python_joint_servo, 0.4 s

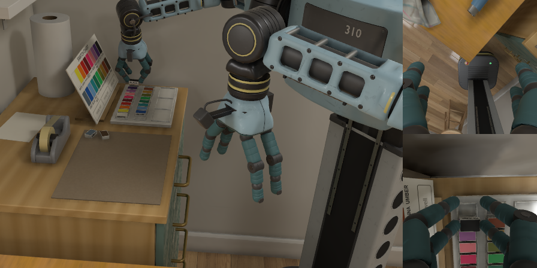R joints 102 119 -114 96 -113 83 21, 190 -671 857, -19 -22 -96, -77 63 1, 25, tips 19 -21 131, 19 21 131, -19 21 131, -19 -21 131. L joints 96 35 -84 106 -82 98 -18, 431 92 1027, 0 0 -100, 0 -100 0, 112, tips 19 66 131, 19 -66 131, -19 -66 131, -19 66 131. Torso joints 684. Base. Camera 872 551 1446, -54 -68 -49, -80 59 6
right.servo_j([1.774, 2.073, -1.985, 1.674, -1.978, 1.457, 0.369])
right.gripper.move(0.025)
right.move_thumb(0.019, -0.021, 0.131)
right.move_index(0.019, 0.021, 0.131)
right.move_middle(-0.019, 0.021, 0.131)
right.move_ring(-0.019, -0.021, 0.131)
left.servo_j([1.682, 0.612, -1.465, 1.849, -1.435, 1.709, -0.319])
left.gripper.move(0.112)
left.move_thumb(0.019, 0.066, 0.131)
left.move_index(0.019, -0.066, 0.131)
left.move_middle(-0.019, -0.066, 0.131)
left.move_ring(-0.019, 0.066, 0.131)
torso.move(0.684)
base.move(0.000, 0.000, 0.000)

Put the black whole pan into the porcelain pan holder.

right.servo_j([1.764, 2.064, -2.011, 1.611, -1.984, 1.392, 0.313])
right.move_thumb(0.019, -0.020, 0.131)
right.move_index(0.019, 0.020, 0.131)
right.move_middle(-0.019, 0.015, 0.130)
right.move_ring(-0.019, -0.015, 0.130)
